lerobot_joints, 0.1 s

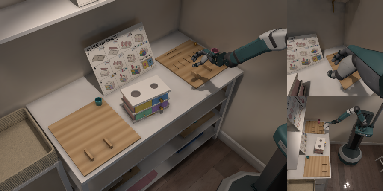R joints 80 32 111 -21 56, 209 -631 1014, 58 -40 -71, -52 -85 6, 32, tips 15 23 124, 23 70 125, 7 70 125. Torso joints 653. Base. Camera 955 302 1980, -30 -62 -73, -90 43 0
{"j1.pos": 80.0, "j2.pos": 31.7, "j3.pos": 111.3, "j4.pos": -20.8, "j5.pos": 55.8, "grip.pos": 33, "thumb_x.pos": 15.1, "thumb_y.pos": 23.4, "thumb_z.pos": 124.4, "index_x.pos": 23.4, "index_y.pos": 70.2, "index_z.pos": 125.1, "middle_x.pos": 6.6, "middle_y.pos": 70.4, "middle_z.pos": 125.1, "t1.pos": 653.1, "forward.pos": 0.0, "left.pos": 0.0, "turn_left.pos": 0.0}

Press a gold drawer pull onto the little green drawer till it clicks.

{"j1.pos": 80.3, "j2.pos": 32.0, "j3.pos": 110.9, "j4.pos": -20.4, "j5.pos": 55.3, "grip.pos": 33, "thumb_x.pos": 15.2, "thumb_y.pos": 23.2, "thumb_z.pos": 124.4, "index_x.pos": 23.3, "index_y.pos": 70.3, "index_z.pos": 125.1, "middle_x.pos": 6.6, "middle_y.pos": 69.8, "middle_z.pos": 125.1, "t1.pos": 653.0, "forward.pos": -0.1, "left.pos": 0.0, "turn_left.pos": 0.0}
